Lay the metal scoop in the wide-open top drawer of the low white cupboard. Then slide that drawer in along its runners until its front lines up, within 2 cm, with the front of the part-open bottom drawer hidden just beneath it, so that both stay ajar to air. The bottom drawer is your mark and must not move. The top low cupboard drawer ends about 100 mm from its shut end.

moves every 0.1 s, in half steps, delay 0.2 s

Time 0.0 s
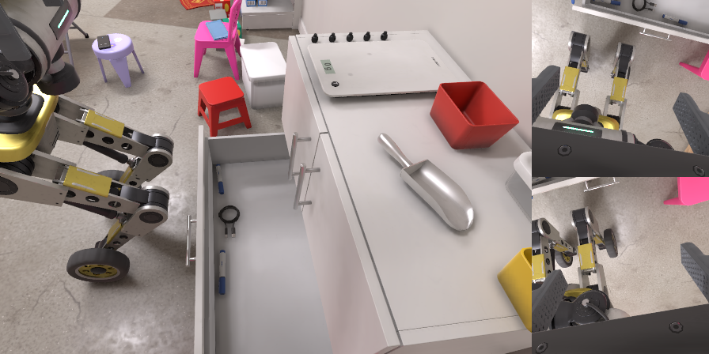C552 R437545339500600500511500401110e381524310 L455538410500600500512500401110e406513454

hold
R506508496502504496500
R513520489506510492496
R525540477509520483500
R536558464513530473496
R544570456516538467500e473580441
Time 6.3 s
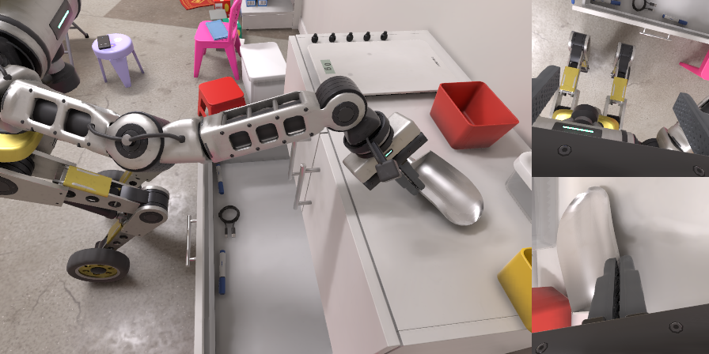C552 R567605329572568484433563461003e458585334 L455538410500600500512500401110e406513454

hold
R498488500
R496474498
R488456499
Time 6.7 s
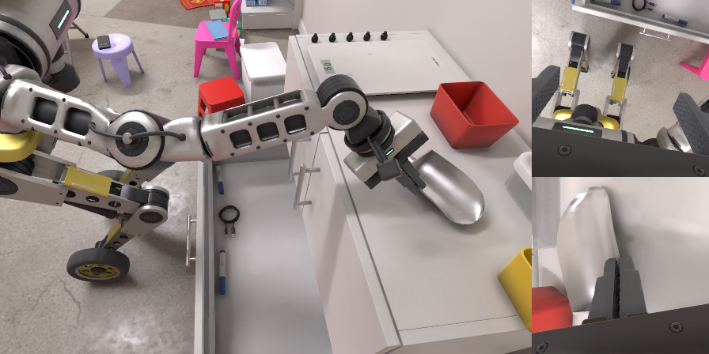C552 R567604329572568484433563461003e458585334 L455538410500600500512500401110e406513454

R480446497500498500500
R468448496
R460458494e484512465
R466476494e484518473
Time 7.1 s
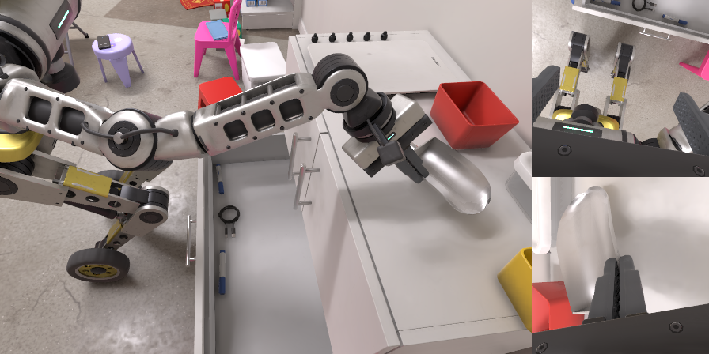C552 R564595328572567485433563460003e457582332 L455538410500600500512500401110e406513454

R476486497e487510479
R486494499
hold
hold
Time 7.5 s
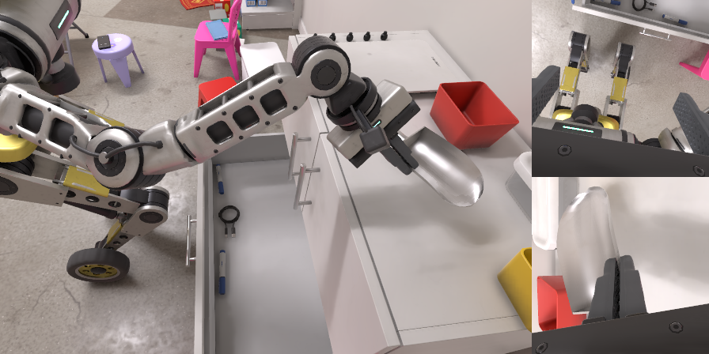C552 R557590327572567485433563460003e454585325 L455538410500600500512500401110e406513454

hold
R484498505500502500500
R465496512500504500500
R441496517500506502500
R421498522500508504500
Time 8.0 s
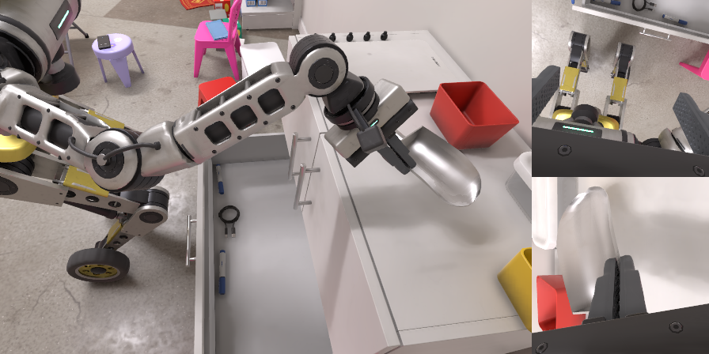C552 R556589328572568484433563461003e453585324 L455538410500600500512500401110e406514454

R405498527498508506500
R397498530498510506500
R394496532500510506500
R394498532500510506500e472494467
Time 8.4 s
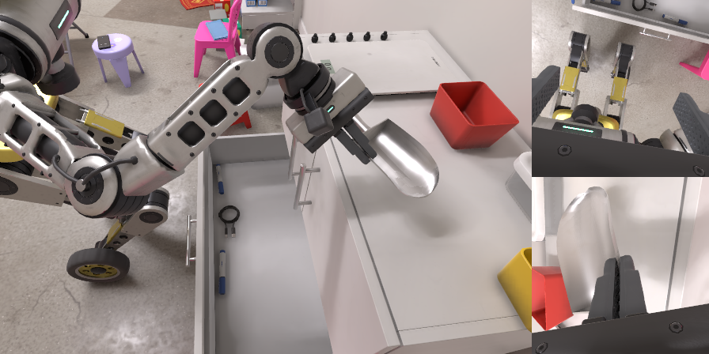C552 R540589332570569480430561464003e447589316 L455538410500600500512500401110e406514454

R396510532498510506500e468476462
R399524530498510506500e466472462
R411550525498512508500e470490470
R429572522500512508500e475500477
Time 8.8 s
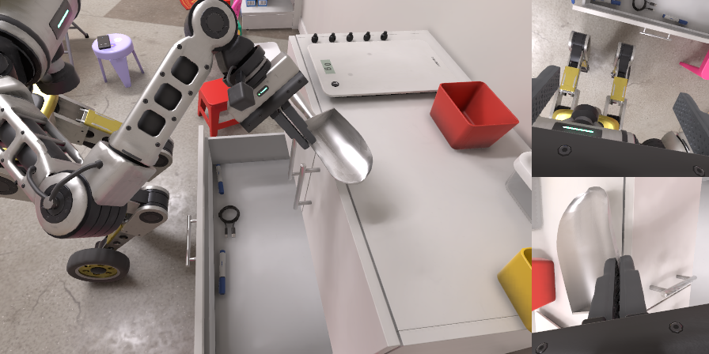C552 R515590340565571473425558469003e439587305 L454538410500600500512500401110e406513454

R453594515500510508500e479516485
R472604508498510506500e486528493
R490610503498510506500
R500608500498510504500
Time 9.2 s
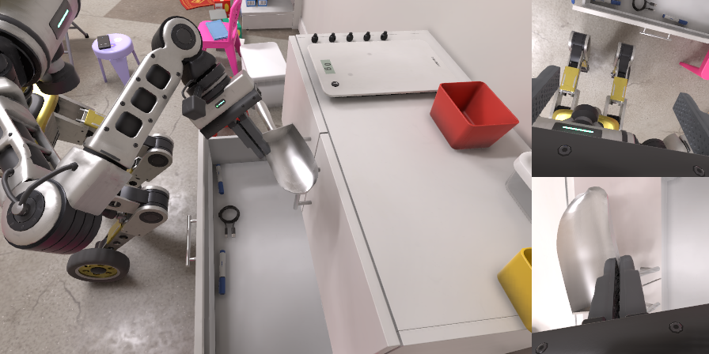C552 R502603344560573469420554474003e435588302 L454538410500600500512500401110e406513454

R502608500498510504500
R502608500498510506500
R502608500500510506500
R502608500500510504500
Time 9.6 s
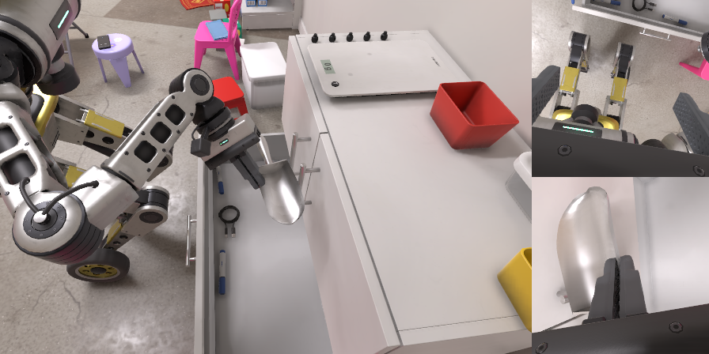C552 R501630344554575462416550480003e434598304 L455538410500600500512500401110e406513454

R502608500498508504500
R502608500498508504500
R502606500498510504500
R502606500498508504500
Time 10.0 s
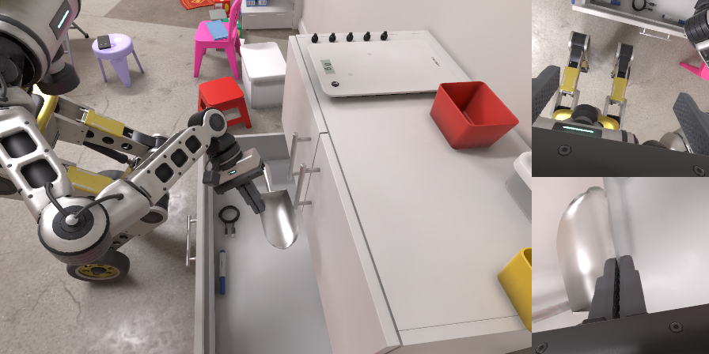C552 R502651344548577458413547485003e434605307 L455538410500600500512500401110e406513454

R504606502500504502500
R504606502
R504606502
R506608502e512526537
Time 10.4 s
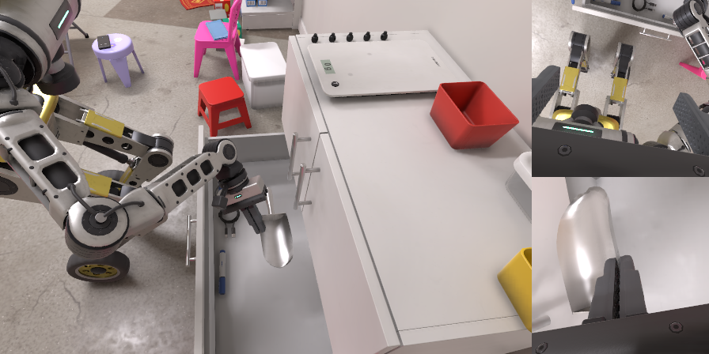C552 R502675343544578455411544490003e435614313 L455538410500600500512500401110e406513454

R506608502e524514545
R508604502500500500500e529512552
R504604502e527518563
R506600502e524522571
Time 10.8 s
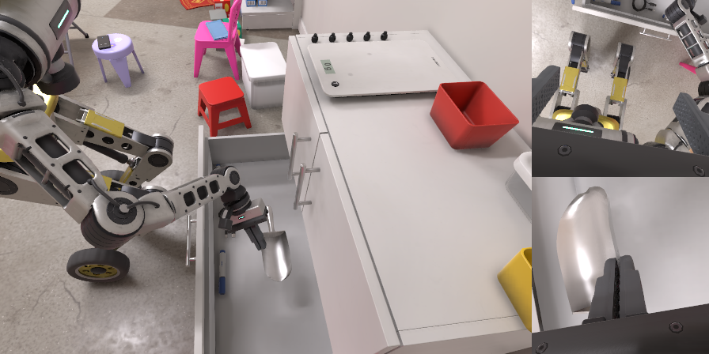C552 R504701344544578454411544490003e439621325 L455538410500600500512500401110e406513454

R506584502e516522571
R504564502e509522564
R502546500e501518550
R502534500e496518538
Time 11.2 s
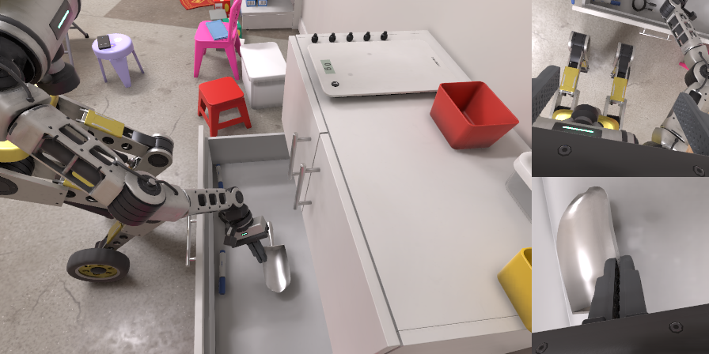C552 R505720344543578454411544490003e442625337 L455538410500600500512500401110e406513454

R500526500e496516532
R500522500e494514530
hold
R498506502
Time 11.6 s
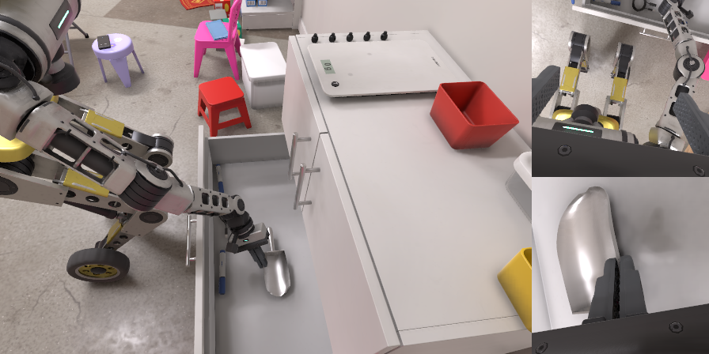C552 R505728344543578455411544490003e442629347 L455538410500600500512500401110e406513454

hold
hold
R500500500500500500500
hold
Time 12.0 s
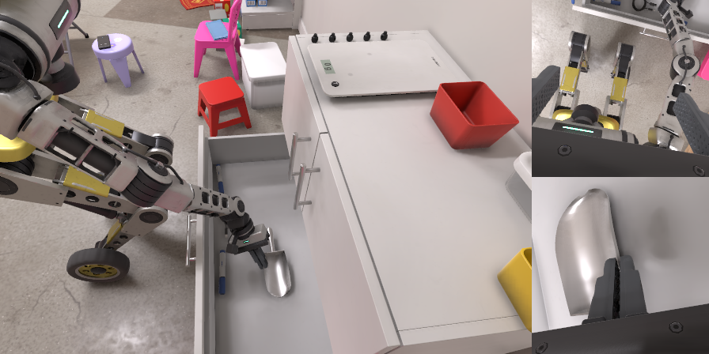C552 R506729344544577454411545490003e442630349 L454538410500600500512500401110e406513454

hold
hold
R500500500500500500500
hold
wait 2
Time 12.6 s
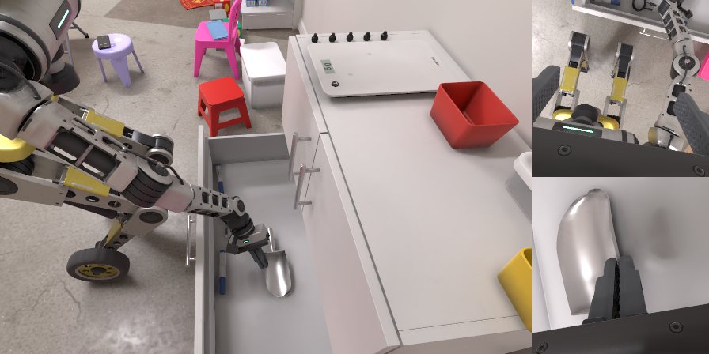C552 R506729344545577454412546490003e442630349 L454538410500600500512500401110e406513454

R500500500500500500524
hold
hold
hold
hold
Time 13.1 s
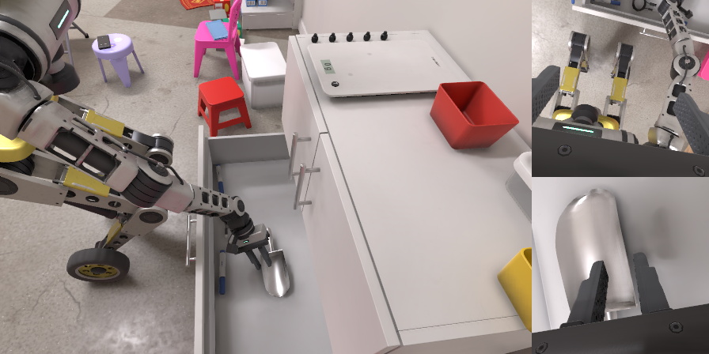C552 R506729344545577454412546490027e442630349 L455538410500600500512500401110e406513454

hold
hold
hold
R500502500500500502500
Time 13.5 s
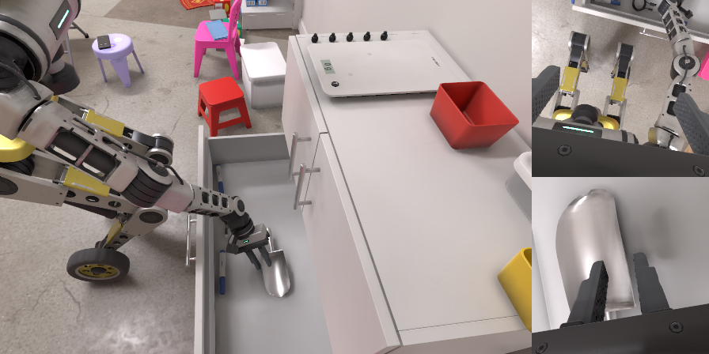C552 R506729344545577454411546490027e442630349 L455538410500600500512500401110e406513454

R498502500
R498502500500500502500
hold
hold
